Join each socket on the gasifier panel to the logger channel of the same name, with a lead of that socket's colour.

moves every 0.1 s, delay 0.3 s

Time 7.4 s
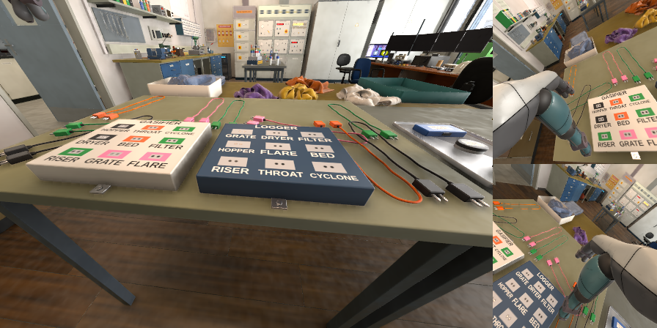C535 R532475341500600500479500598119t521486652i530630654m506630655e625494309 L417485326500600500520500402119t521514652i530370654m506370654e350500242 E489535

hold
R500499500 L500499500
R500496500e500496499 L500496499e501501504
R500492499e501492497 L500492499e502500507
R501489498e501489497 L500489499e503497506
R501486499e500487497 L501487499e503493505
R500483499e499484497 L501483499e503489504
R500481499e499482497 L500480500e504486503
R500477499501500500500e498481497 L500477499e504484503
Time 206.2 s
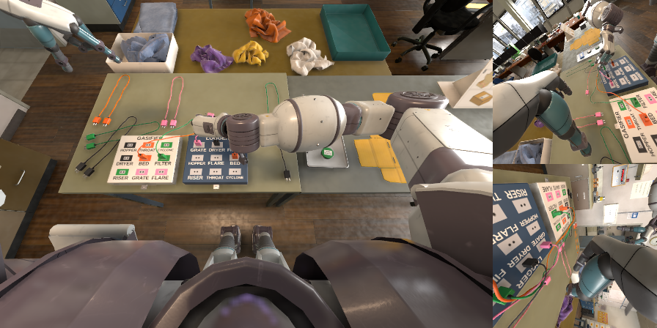C568 R469629348497564577400498497020t521530653i522586655m509554593e610591323 L385587368500600500404500473085t522514652i522371653m508446593e332537257 E500569

hold
hold
R500501500
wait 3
R500501501499501501500
R500501502498503502500
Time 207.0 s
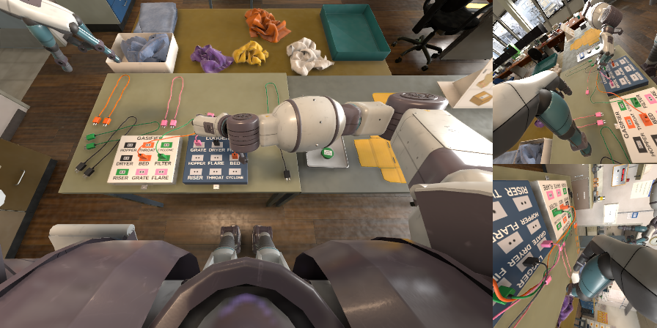C568 R469630349497564577400498497020t521530653i522586655m509554593e610592323 L385587368500600500404500473085t522514652i522371653m508446593e332537257 E500569

R499501504496505504500e498502500
R498501507494508506500e497502501
R498501509491511508500e496504500
R498502510489513510500e495507498
R498502512488516511500e494509498
R497501513487518513500e493510497
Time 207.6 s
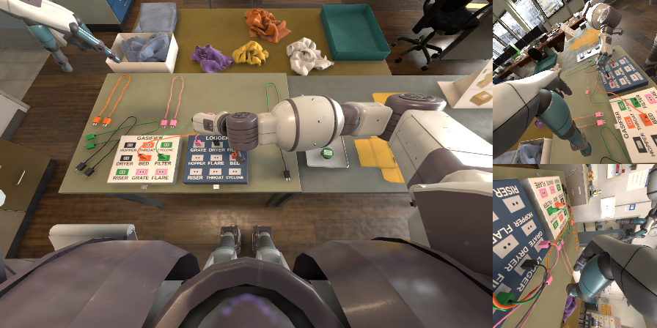C568 R469630350499568573400493505020t521530653i522586655m509554593e609593323 L385587368500600500404500473085t522514652i522371653m508446593e332537257 E500569

R497501515486520515500e492511497
R497501516485522517500e492511497
R497501517485523518500e492512496
R498499519485524518500e491512495
R498500519485525519500e491513495
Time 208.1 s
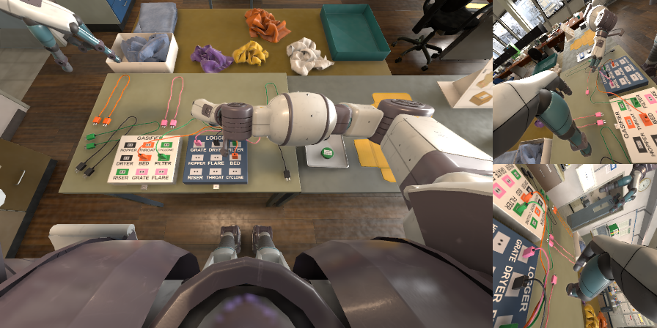C568 R468632356501584554411476539020t521530653i522586655m509554593e605597322 L385587368500600500404500473085t522514652i522371653m508446593e332537257 E500569

R499501519485525520500e491513495
R500500520486526520500e491513495
R500498520487526519500e490512495
R501499520487525518500e491512495
R503501519488524518500e492512495
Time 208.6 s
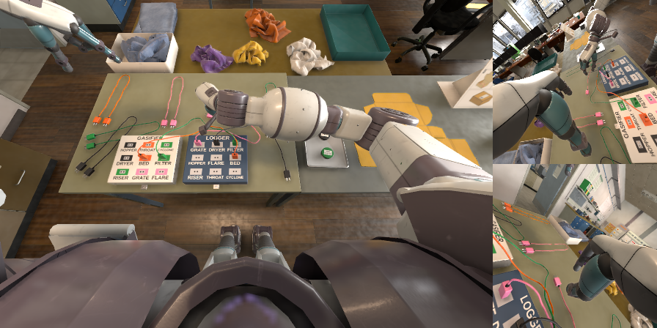C568 R466633365488595528450470581020t521530653i522586655m509554593e601604319 L385587368500600500404500473085t522514652i522371653m508446593e332537257 E500569

R504501518490523517500e493511495
R504500516491521515500e493509495
R505500515492518513500e493507496
R505501513493516511500e494507496
R504502510494514509500e495506497
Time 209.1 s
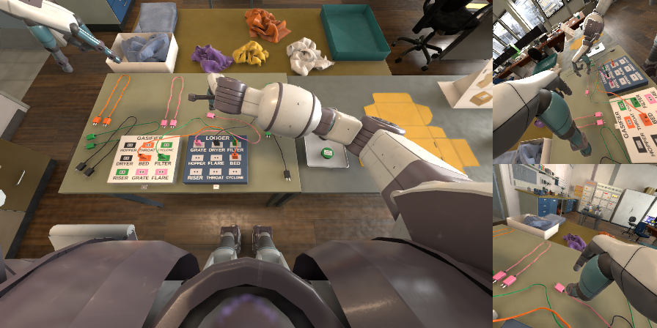C568 R466632375464592516501484599020t521530653i522586655m509554593e597610316 L385587368500600500404500473085t522514652i522371653m508446593e332537257 E500569

R503500508496511507500e496504498
R502501505498507504500e497503499
R501501503499504502500
hold
hold
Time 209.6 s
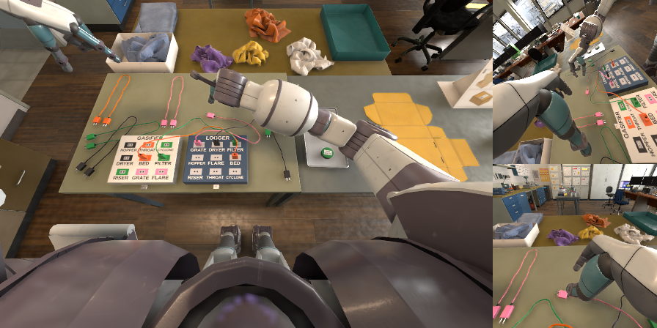C568 R468632382451586516531500595020t521530653i522586655m509554593e594613315 L385587368500600500404500473085t522514652i522371653m508446593e332537257 E500569

hold
R500511500
R500523500
R501538499e503511488
R500547500e503512486
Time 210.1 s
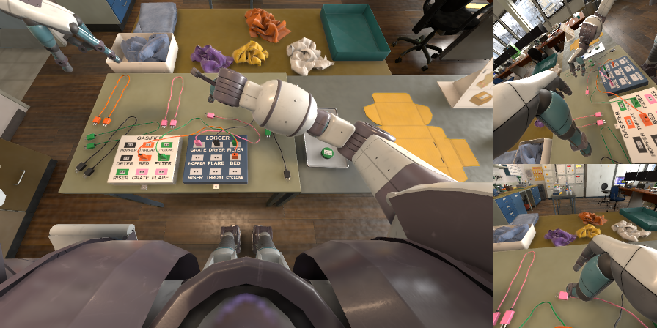C568 R468633383450585517534501594020t521530653i522586655m509554593e593614314 L385587368500600500404500473085t522514652i522371653m508446593e332537257 E500569

R500549500e501514484
R500542499e499513486
R500530499
R500518500
R500508500
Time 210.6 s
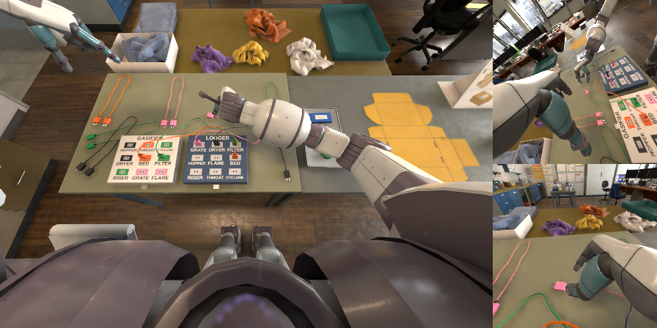C568 R468655383450585517534502594020t521530653i522586655m509554593e594620308 L385587368500600500404500473085t522514652i522371653m508446593e332537257 E500569

R500504499
hold
hold
hold
R494503503500498502500
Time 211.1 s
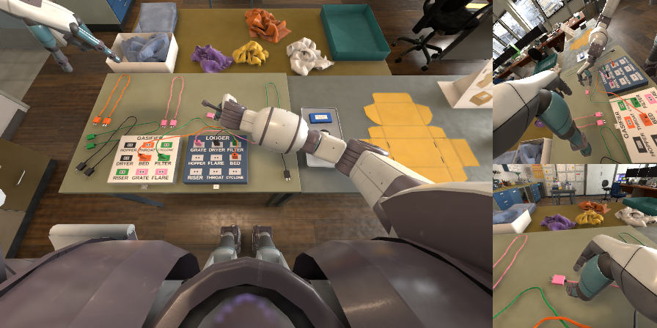C568 R468662382450585517534501594020t521530653i522586655m509554593e593623305 L385587368500600500404500473085t522514652i522371653m508446593e332537257 E500569

R489507505501496505500
R485513506502494506500
R484517506502494507500e497503498
R489515505502495506500
R496510503501496505500
R499506500501498503500
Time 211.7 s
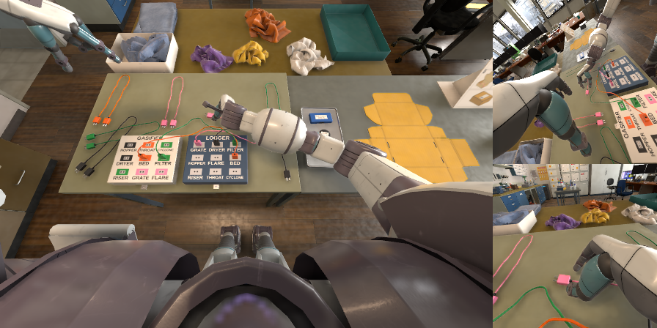C568 R464665384445582515529502596020t521530653i522586655m509554593e592624304 L385587368500600500404500473085t522514652i522371653m508446593e332537257 E500569

R500503500501499502500
hold
R500502500
Rt499500500
Ri500499500
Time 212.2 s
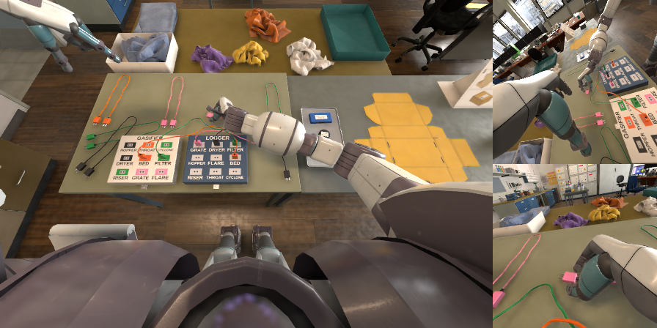C568 R460670385438577513523502597019t522531653i523586655m509554593e592625303 L385587368500600500404500473085t522514652i522371653m508446593e332537257 E500569

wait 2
Rt499503500i500498500
Rt499505500i500496500
R500503500i500496500
Rt499505500i500495500
R500502500t499505500i501495500
Rt499505500i501495500
Rt498506499i500495500
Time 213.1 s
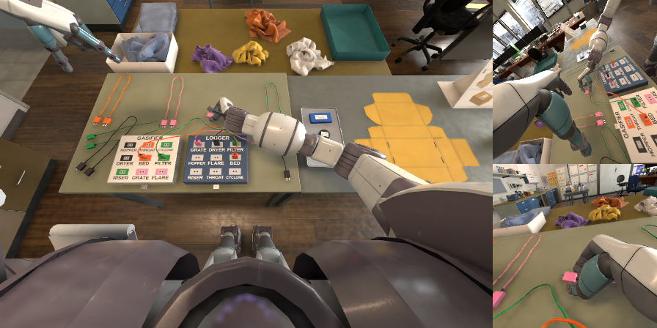C568 R460670385437577513523502597015t523534654i523583655m509554593e593625303 L385587368500600500404500473085t522514652i522371653m508446593e332537257 E500569

Rt499504499i500497499
R500503500t499509497i501492497m500500497
R500503500t500515496i502487496m500499496
Rt500516495i502486496m500500496
Ri502486496m500500496
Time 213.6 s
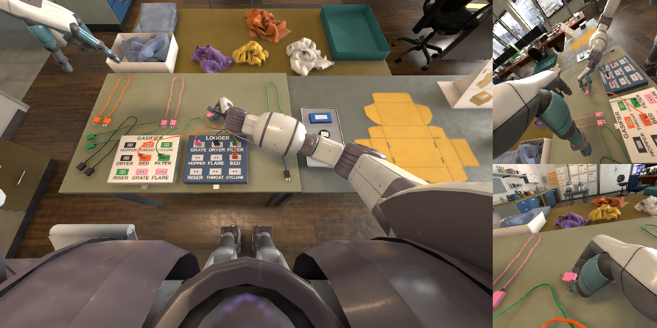C568 R460670385437577513523502597009t523537654i523579655m509554593e593625303 L385587368500600500404500473085t522514652i522371653m508446593e332537257 E500569

Rm500500496
Rm500500496
Rm500500496
hold
R500499501500499499500m500500496
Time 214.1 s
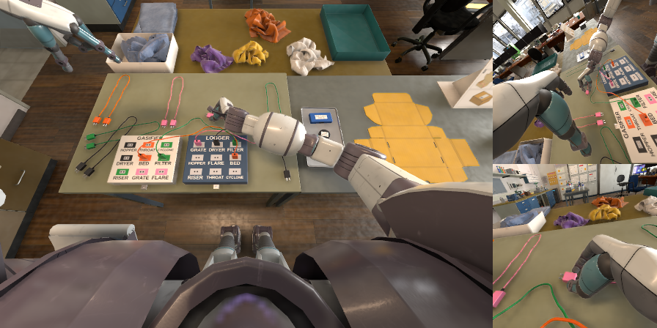C568 R460670385437577513523502597008t523538653i523577654m509554587e593625303 L385587368500600500404500473085t522514652i522371653m508446593e332537257 E500569

R500492503499495495500
R501482505498491492500t500513497i502488497m500501497
R502469506498488489500t501511497i502489497m500501498e507465534
R502461505498487488500t501513497i502488497e507458538
R501455505499486487500t501514496i502486496e504455538
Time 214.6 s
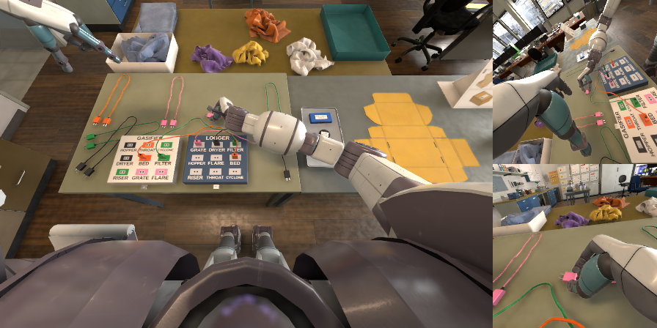C568 R460669385439579511520502598008t522538653i523578655m509554581e593623305 L385587368500600500404500473085t522514652i522371653m508446593e332537257 E500569

R500454504499485487500t502515496i502485496e501455535
R497454500500485487500e497457533
R492457494500486487500e492460530
R483467485501486487500e483467526
R475476477502485487500e476474523
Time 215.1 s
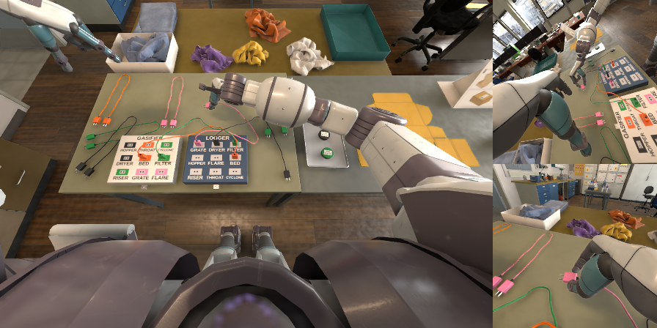C568 R461651388454589499499501600008t522538653i524578655m509555579e595602323 L385587368500600500404500473085t522514652i522371653m508446593e332537257 E500569

R470487472503485487500t502512497i502488496e470481520
R468493471503486488500t502514496i502486495e467485518
R468495470504486488500t502513497i502488496e465485516
R468496469504486489500t502514496i502487496e463486514
R468496469505486489500t501510498i501491498e461486512
